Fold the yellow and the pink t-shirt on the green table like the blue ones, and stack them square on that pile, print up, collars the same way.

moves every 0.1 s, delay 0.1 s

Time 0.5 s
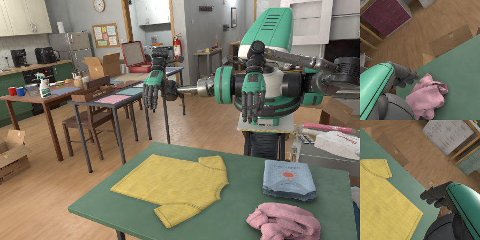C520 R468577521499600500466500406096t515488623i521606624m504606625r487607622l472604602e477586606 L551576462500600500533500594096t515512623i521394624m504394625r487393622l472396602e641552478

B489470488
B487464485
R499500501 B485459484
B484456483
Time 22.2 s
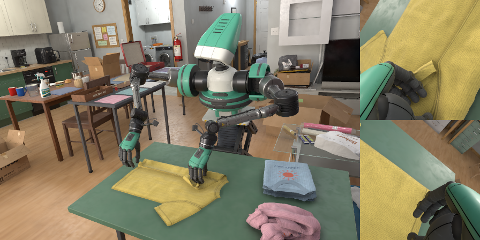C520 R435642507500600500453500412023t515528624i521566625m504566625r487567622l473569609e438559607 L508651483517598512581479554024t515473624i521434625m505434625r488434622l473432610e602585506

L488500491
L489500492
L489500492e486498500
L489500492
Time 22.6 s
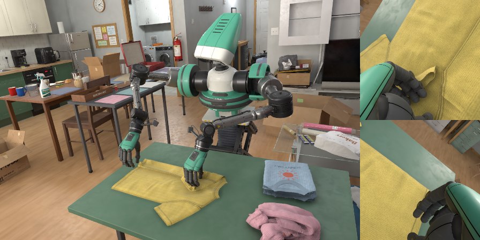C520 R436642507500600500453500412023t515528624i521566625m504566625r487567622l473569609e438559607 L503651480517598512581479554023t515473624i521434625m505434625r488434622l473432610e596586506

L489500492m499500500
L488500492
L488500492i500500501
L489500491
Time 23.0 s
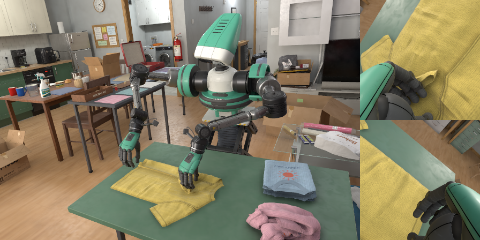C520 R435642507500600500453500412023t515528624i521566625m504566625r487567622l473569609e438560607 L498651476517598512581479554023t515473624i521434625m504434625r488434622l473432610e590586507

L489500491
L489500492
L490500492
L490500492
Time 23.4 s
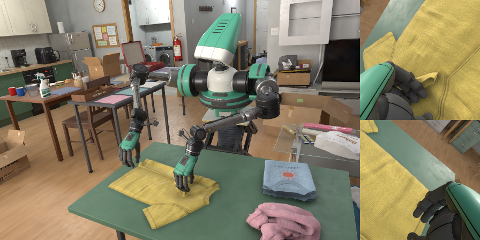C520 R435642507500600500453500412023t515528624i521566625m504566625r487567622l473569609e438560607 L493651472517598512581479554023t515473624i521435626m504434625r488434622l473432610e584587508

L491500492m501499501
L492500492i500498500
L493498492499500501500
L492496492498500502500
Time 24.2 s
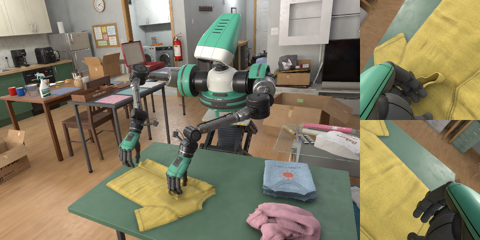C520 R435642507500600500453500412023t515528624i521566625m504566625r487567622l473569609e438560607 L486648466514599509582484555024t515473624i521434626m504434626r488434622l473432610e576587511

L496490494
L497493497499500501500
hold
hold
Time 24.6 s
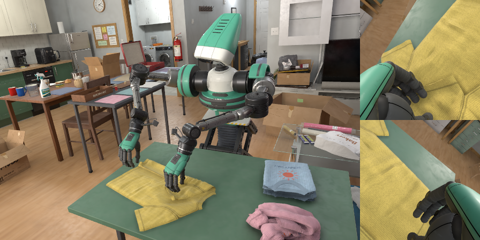C520 R435642507500600500453500412023t515528624i521566625m504566625r487567622l473569609e438560607 L485645464512599508582486555023t515473624i521434626m504434626r488434622l473432610e575586511

hold
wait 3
R503500505500502500500 L506499504499500501500
R506500511501505500500 L512500509499499502500e525495492
R509502515502507499500 L517500513498499504500
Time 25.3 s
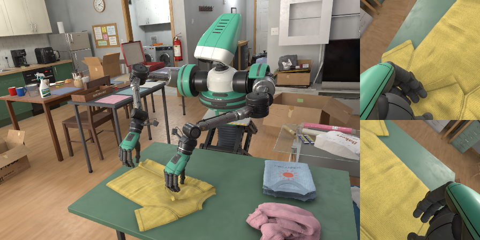C520 R436642509501600500451500413023t515528624i521566625m504566625r487567622l473569609e438559608 L486645465511599507582487555023t515473624i521434626m504434626r488434622l473432610e580586509

R510504516503508499500 L519501515497499504500
R509507515503509499500 L518503514497498504500
R507508512502509498500 L515503511497498504500
R505509509502508498500 L511504508497498504500
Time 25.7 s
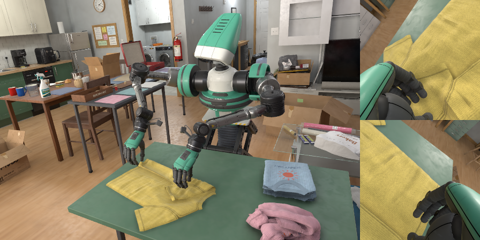C520 R440644515502600503440504420023t515528624i521566625m504566625r487567622l473569609e437558609 L494646470505600503581495558023t515473624i521435626m504434626r488434622l473432610e594585506

R504510506502507499500 L509506506498499504500
R503513503502505500500 L506510504
R502516502 L504514501
R501515501 L502513500
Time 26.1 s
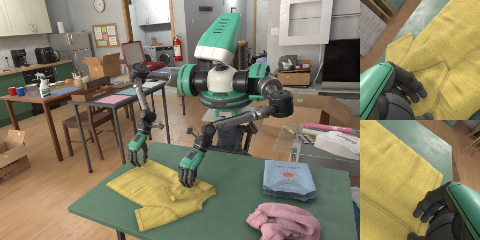C520 R442649517504600505433507426023t515528624i521566625m504566625r487567622l473569609e438560607 L497649472500600500581500559023t515473624i521435626m504434626r488434622l473432610e599587506

R500511501 L501509501
L500504501
hold
R500500500
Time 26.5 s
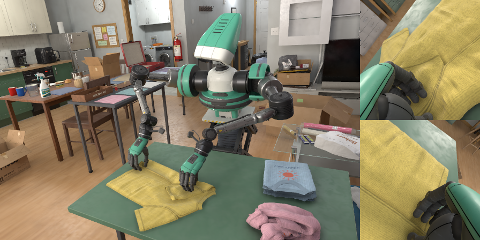C520 R442653517504600505434507426023t515528624i521566625m504566625r487567622l473569609e438561606 L497652472500600500581500559023t515473624i521435626m504434626r488434622l473432610e598588506

Lm501500499
L501501501
R501500500500498499500 L503501503500498500500t500499500
R501500500500497499500 L506501506500497500500e506496499
R501501500500496500500 L508501509500495500500m500501500
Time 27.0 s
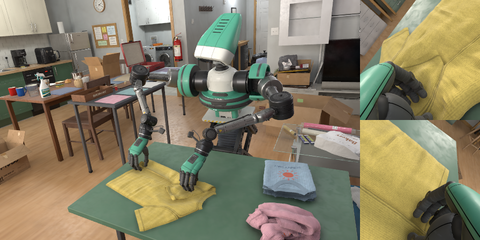C520 R442653517505600505435507424023t515528624i521566625m504566625r487567622l473569609e438561606 L498652473500600500580500560023t515472624i521434626m505434625r488434622l473432610e600588506

R501501500500495500500 L510501511500494500500
R502501500500494500500i499500501 L511501512500494500500
R502501500500494500500 L511501512500494500500
R502501500500493500500 L511501512500494499500t499501500i500500499
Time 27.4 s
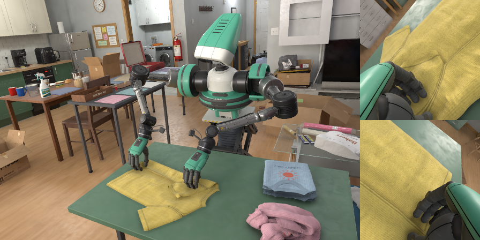C520 R442653517504600506441507420023t515528624i521565625m504566625r487567622l473569609e437561607 L502652478499600500575501566022t515471624i521434626m504434625r488434622l473432610e604587506

R502501500500493500500 L511501512500494499500m499500501
R502501500500494500500 L510501512501494500500
R503501500500494500500 L510501512501494500500t500502500
R503501499500494500500i501501500 L511501512500494499500
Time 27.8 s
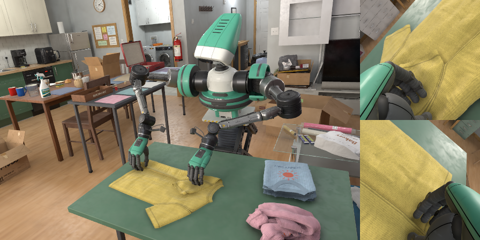C520 R443653517503600506448507415023t515528624i520565626m504566625r487567622l473569609e437561608 L506653483499600500569501573022t514471624i521434625m504434626r488434622l473432610e608588506

R504501499500494500500 L511501513500494499500i499500501
R504501499500494499500 L510501513501493500500t501501501e506498501
R504501499500494499500e498504503 L510501513501493500500
R503501499500494500500i500501500 L510501513500494500500
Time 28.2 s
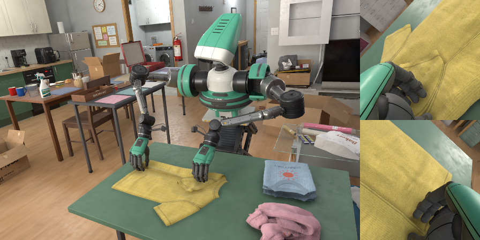C520 R444653517503600506456507410023t515528624i521565626m504566625r487567622l473569609e437562608 L511652488499600500561500579024t515473624i520434626m504434626r488434622l473432610e611587506

R503501498500494500500 L510501513500494499500i501500500
R504501498500494500500i500502500 L510501513500494499500
R504501498500494500500 L509501513501494500500m501501499
R504500499500494500500 L509501513501493500500
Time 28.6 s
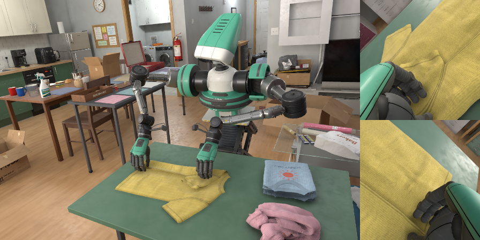C520 R446653516502600506464506407023t515528624i521565625m504566625r487567622l473569609e437562608 L515653493500600499554501584023t515472625i521434626m504434626r488434622l473432610e613588507

R504500498500493500500 L509501513500493500500t500501500
R504501498500493500500 L509501513500494499500
R504501498500494500500 L509501513500494499500e501498500
R504500498500496500500 L507500510501495500500
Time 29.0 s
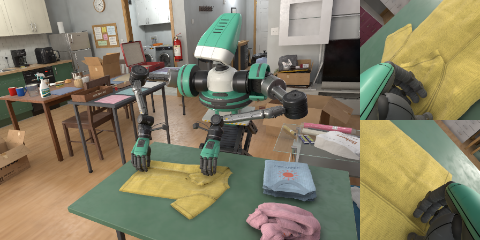C520 R447653515501600506474506404023t515528624i521566625m504566625r487567622l473569609e437562608 L518653499500600500546500589023t515472625i521434626m504435625r488434622l473432610e614589507

R503500499500497500500 L505500507501497500500t500501500
L503501503
Ri501500500 Li500501500
Lm499500501
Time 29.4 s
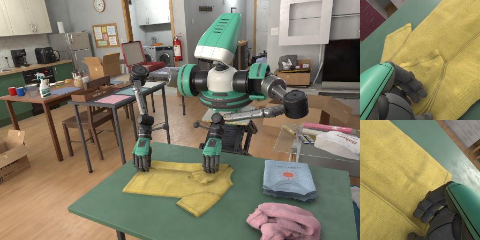C520 R448653515501600506477506403023t515528624i521566625m504566625r487567622l473569609e437562608 L520653501500600500543500590023t515472625i521434626m504435625r488434622l473432610e614589507

hold
Lt500501499
Li499500499
R500499500i500500501 L500499500
R500489500i499500501 L500490499m500499500
R500479499498500500500 L500480498500502500500m500501499r500502500l500502500
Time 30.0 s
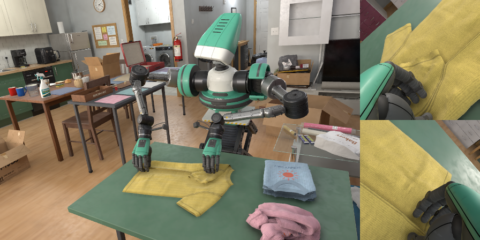C520 R448653515501600506477507403023t515528624i522566626m504566625r487567622l473569609e437561608 L520652501500600500543500590023t515473624i520435625m504435626r488434622l473432610e614588507

R498474499 L499477495499504500500t500495499i500502500m500503499r500506500l500506500
R497476500498500501500i500500499 L497480490500504500500t501488498i500505499m501504499
R496481499498500501500 L495486482500504500500t500501501i501499501m500499500r500498500l500498500
R495486499 L494490474500504500500t500500501i501500500m500498500
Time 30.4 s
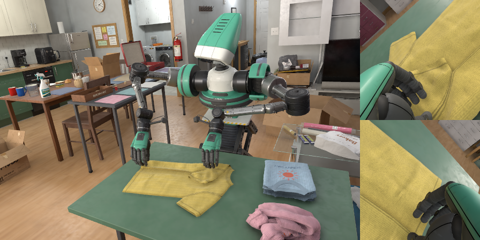C520 R447643514500600503477503403023t515528624i521566626m504566625r487567622l473569609e437558612 L519644498500600500547500588014t516466623i520438624m504438625r488439622l472437610e616585507

R494490499499500500500 L493494467500505500500t499506502i501497501m500497501e499494499
R493491499 L491494461500505500500e496494498
R493492500499500500500 L490495456500505500500e492496498
R492492500 L489496454500504500500t500501500e488498498
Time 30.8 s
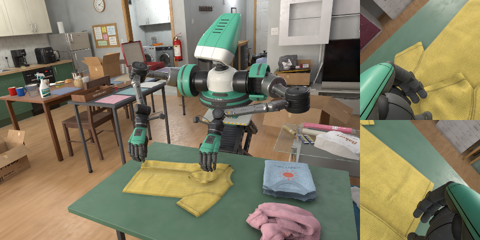C520 R445639514500600502477502403023t515528624i521566625m504566625r487567622l473569609e436557615 L516641483501600500554499584022t515471625i521435625m504435626r488434622l472432610e614583506

R492493500499500500500 L489497454499504501500e485499498
R491493500 L489498455499504501500
R491492499499500500500 L490499457500505500500
R490491499 L490501461500505500500
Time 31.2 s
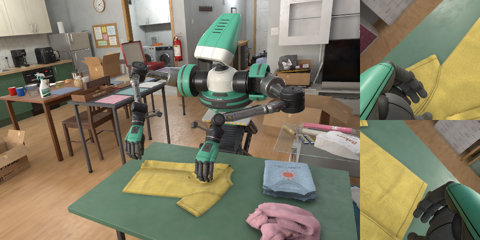C520 R441635514500600501477501403023t515528624i521566625m504566625r487567622l473569609e436557617 L511640464500600501559499581022t515472624i521435625m504434626r488434622l472432610e606583505

R489490499 L490506463499505501500
R489489499 L490510465499505501500
R487489499 L491515466499505500500
R487490499 L491517467500504500500
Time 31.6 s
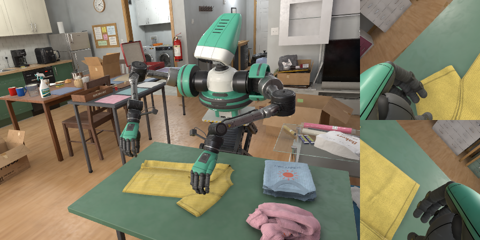C520 R436631513500600500477500403023t515528624i521566625m504566625r487567622l473569609e436557618 L506642448500600500565500576022t515472624i521435625m504434626r488434622l472432610e595586506

R489492499 L492515475500503500500
R493494499 L495511484499502500500
L498506492
hold
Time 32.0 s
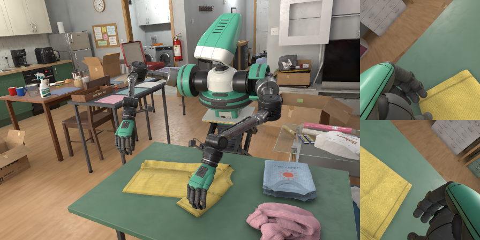C520 R432628513500600500477500403023t515528624i521566625m504566625r487567622l473569609e436557618 L503648438500600500568500573022t515472624i521435625m504434626r488434622l472432610e586590508

hold
R500500500 L500500501
hold
R498499501
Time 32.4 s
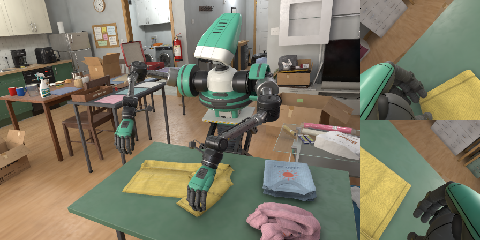C520 R432628513500600500477500403023t515528624i521566625m504566625r487567622l473569609e436557618 L503648438500600500568500573022t515472624i521435625m504434626r488434622l472432610e586590508

R496496503499501500500
R491493505499502500500
R486491508499504500500
R481489512499505500500e499497514
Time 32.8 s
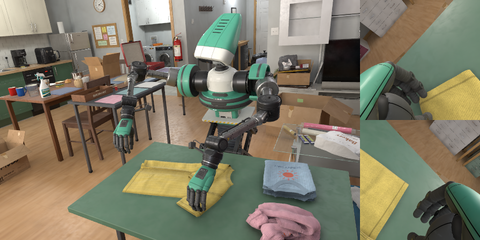C520 R429626514500600499475499403023t515528624i521566625m504566625r487567622l473569609e435557621 L503648438500600500568500573022t515472624i521435625m504434626r488434622l472432610e586590508

R477486515498506500500e499497518
R474483518497508500500e499497521
R472482521497509499500e499499523
R471481524497509498500e500500526
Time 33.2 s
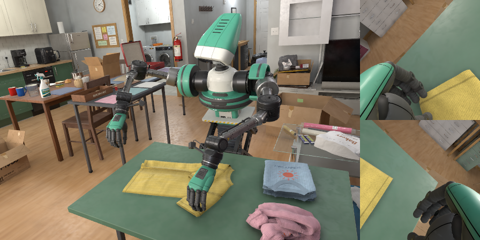C520 R419620521500600496465496406023t515528624i521566625m504566625r487567622l473569609e435556630 L503648438500600500568500573022t515472624i521435625m504434626r488434622l472432610e586590508

R471482526496510496500e500503528
R472482528495510495500e500507529
R474483529495510494500e501509530
R478488529494510493500e501515529
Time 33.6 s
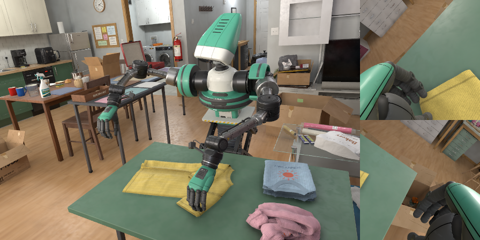C520 R407613532505599488451492413023t515528624i521566625m504566625r487567622l473569609e435559643 L503648438500600500568500573022t515472624i521435625m504434626r488434622l472432610e586590508

R483489527493509492500e502519530
R488493525492508490500e502524527
R493495520491506488500e503526524
R496500515491505487500e503530518
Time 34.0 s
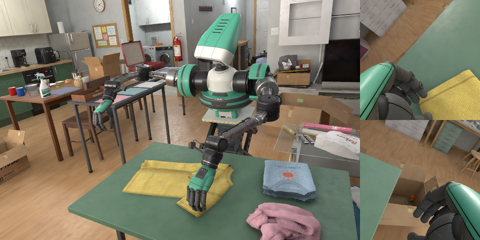C520 R401609543516596476439490421023t515528624i521566625m504566625r487567622l473569609e436569655 L503648438500600500568500573022t515472624i521435625m504434626r488434622l472432610e586590508

R496505510492505488500
R493514506493506489500e502534506
R489522501494506491500e501535499
R490527494495505492500e500535493 Le500497500
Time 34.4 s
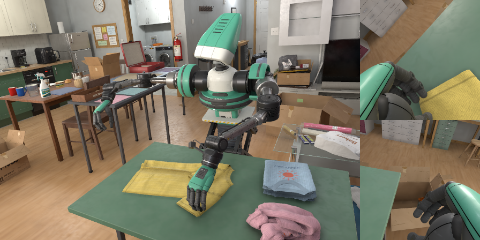C520 R399612546530588463432492427023t515528624i521566625m504566625r487567622l473569609e437583659 L503648438500600500568500573022t515472624i521435625m504434626r488434622l472432610e586590508

R495528485496503492500e499532486
R503528478497502493500e499529481
R511527470498500494500e498528475
R518523462498497495500e498523470
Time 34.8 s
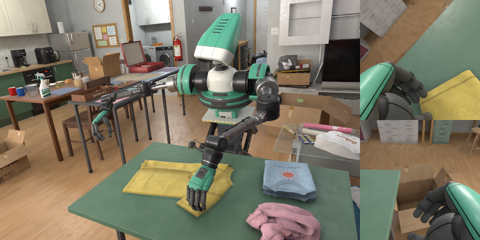C520 R399625539538582457428496431023t515528624i521566625m504566625r487567622l473569609e436597650 L503648438500600500568500573022t515472624i521435625m504434626r488434622l472432610e586589508

R524521457499495497500e498518466
R530519455501493499500e498512463
R535519456503491501500e499507461
R537516458504489503500e499502460
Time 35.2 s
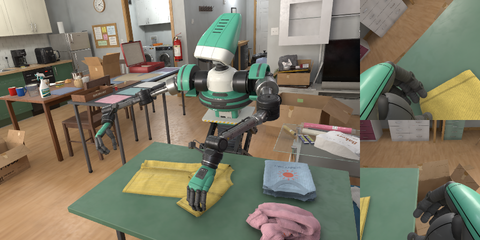C520 R410634520545580461435500424023t515528624i521566625m504566625r487567622l473569609e435603634 L503648438500600500568500573022t515472624i521435625m504434626r488434622l472432610e586589508

R537512460505488505500e500497460
R536509463506488507500e501493460
R533504466506488509500e502488462
R529500470506489510500e503484464
